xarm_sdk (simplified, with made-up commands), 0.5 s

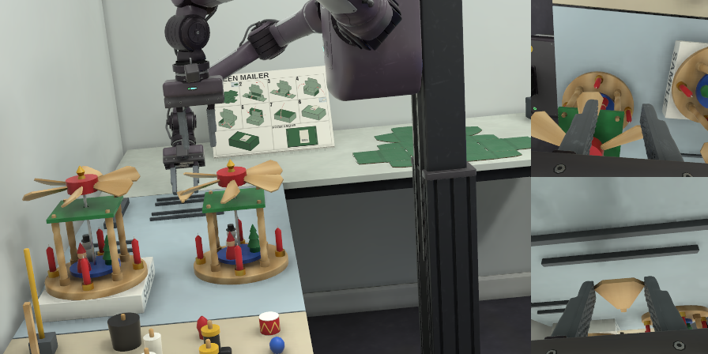R 515 -312 69, 1 64 -76, -100 2 0, 46. L 420 269 323, 0 0 -100, 100 -1 0, 40. Base. Camera 313 1775 649, -1 -96 -26, -100 3 -9
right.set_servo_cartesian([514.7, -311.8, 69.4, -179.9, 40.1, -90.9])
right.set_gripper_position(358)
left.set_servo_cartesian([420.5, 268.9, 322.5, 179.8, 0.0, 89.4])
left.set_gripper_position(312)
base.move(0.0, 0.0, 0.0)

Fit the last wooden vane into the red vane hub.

right.set_servo_cartesian([515.0, -311.1, 69.4, -179.9, 40.2, -91.0])
right.set_gripper_position(273)
left.set_servo_cartesian([421.1, 269.6, 322.1, 179.9, -0.1, 89.4])
base.move(-23.7, 109.2, -0.1)
